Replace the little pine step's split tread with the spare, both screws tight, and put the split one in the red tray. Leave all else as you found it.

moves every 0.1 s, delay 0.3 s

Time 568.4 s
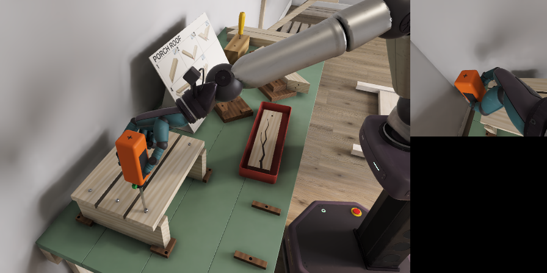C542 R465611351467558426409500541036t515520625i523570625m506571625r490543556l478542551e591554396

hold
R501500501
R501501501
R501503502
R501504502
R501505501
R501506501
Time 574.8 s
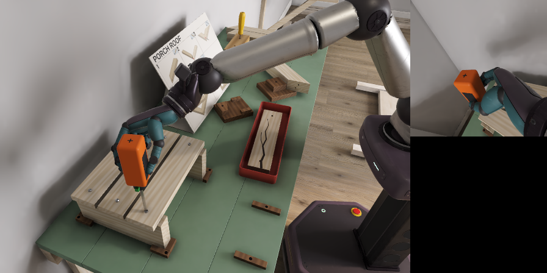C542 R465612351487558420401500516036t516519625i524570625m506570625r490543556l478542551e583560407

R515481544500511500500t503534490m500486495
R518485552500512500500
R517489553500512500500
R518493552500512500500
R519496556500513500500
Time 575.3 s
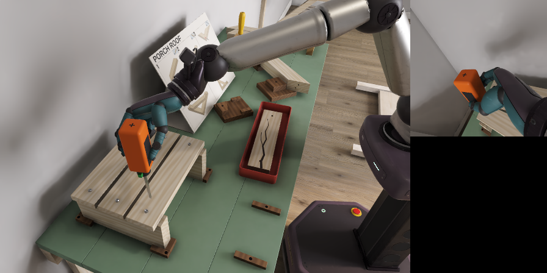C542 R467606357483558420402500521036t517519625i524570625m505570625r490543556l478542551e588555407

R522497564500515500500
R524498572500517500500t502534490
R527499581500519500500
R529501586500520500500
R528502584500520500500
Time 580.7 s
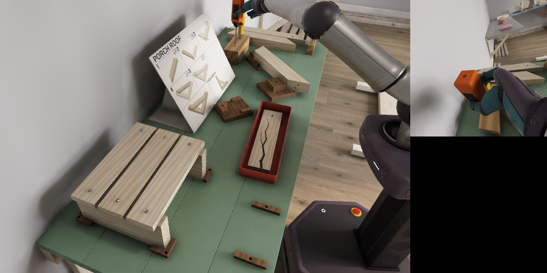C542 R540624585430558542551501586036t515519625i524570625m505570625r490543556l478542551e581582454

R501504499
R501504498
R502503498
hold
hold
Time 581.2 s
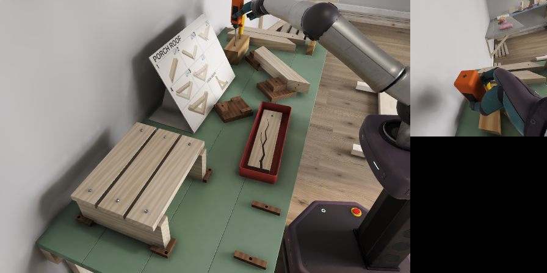C542 R539626586430558542551501586036t515519625i524570625m505570625r490543556l478542551e581583455

R501498499
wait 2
R502510499500498500500
R502522500500496500500e510497512
R502532500500494500500e518494520
R502532500500493501500e525492525
R502526499e524492523
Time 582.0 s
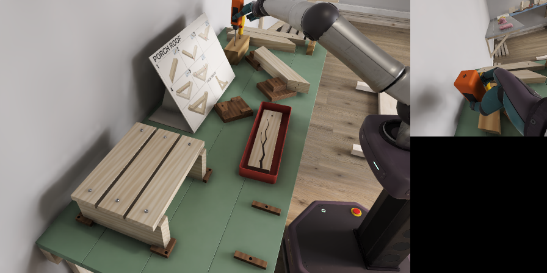C542 R539628586430558541551501586036t515519625i524570625m505570625r490543556l478542551e581583455

R502519499501497500500t503526494i498487497m501489497e518495517
R501511498t501509499i499496499m500496499e510498510
Rt500499500i500501500m500501500e504500505
Rt500497500i501503500m499503500
Rt500496500i501505500m500505500
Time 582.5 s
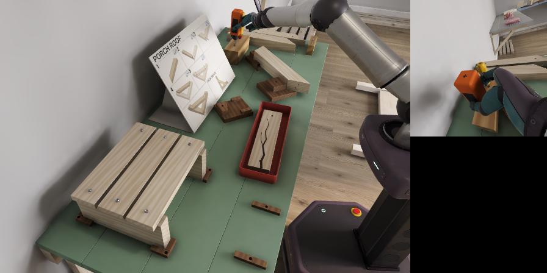C542 R539640586427558536544501590036t515519625i524570625m506570625r490543556l478542551e590580463

Rt501494499i500509500m500509499r500498504l501498503
Rt501497500i500507500m500506500r500499504l500499503
Rt500499500r500498507l500499504
Rt500501500i500501500
Rt500502500m501500500r500500504l502498504
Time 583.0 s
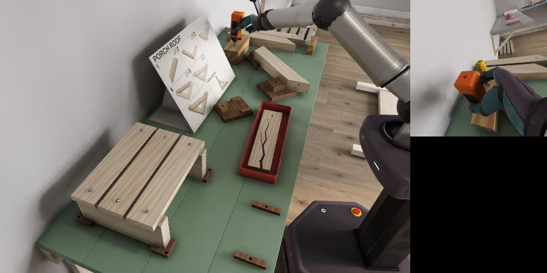C542 R539642586427558536544500590048t515514625i524576625m506577625r490542556l478542552e591580464

Rr500500502l501498503
Rr500500502l501499503
hold
Rr500500501
hold
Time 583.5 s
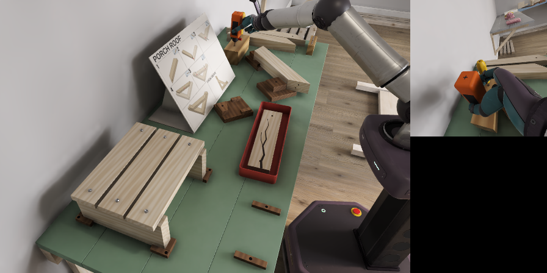C542 R539642586427558536544500590051t515514625i524580625m507580625r490541565l479539558e591580464

R506495497t500494500i500506500m500506500
R516487493
R526479488t500489500i500510500m500511500
R532472484t500490500i500510500m500510500
R532468481
R530465480
R530462478
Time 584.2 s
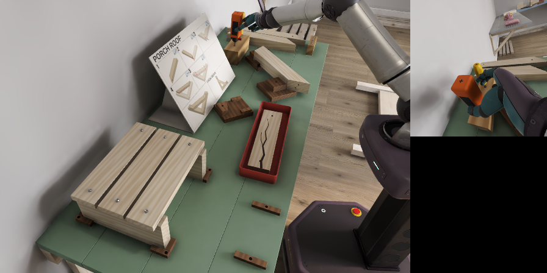C542 R545638584427558536544500590069t515505625i524589625m507589626r490541566l479539559e596574465

R531460478
R527466481
R518478488
hold
hold
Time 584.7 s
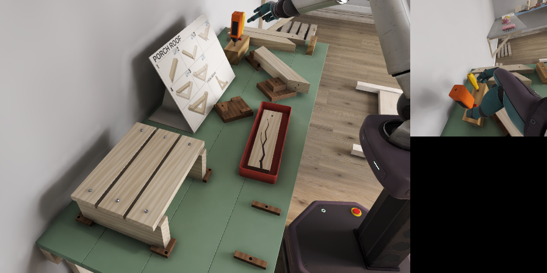C542 R557623575427558536544500590079t515500625i524594625m507594625r490541566l479539559e612557459

hold
hold
hold
hold
hold
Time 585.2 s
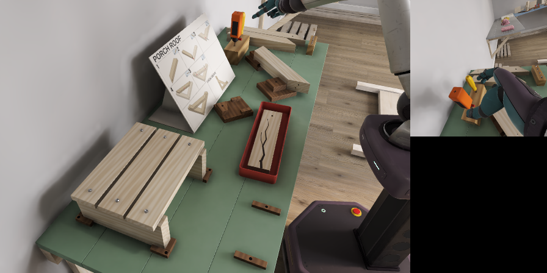C542 R560620573427558536544500590079t515500625i524594625m507594625r490541566l479539559e614553455

hold
hold
hold
hold
hold
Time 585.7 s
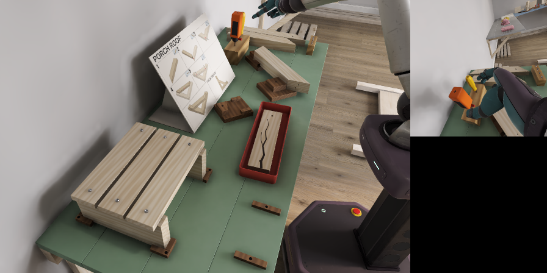C542 R560620573427558536544500590079t515500625i524594625m507594625r490541566l479539559e614553455

done
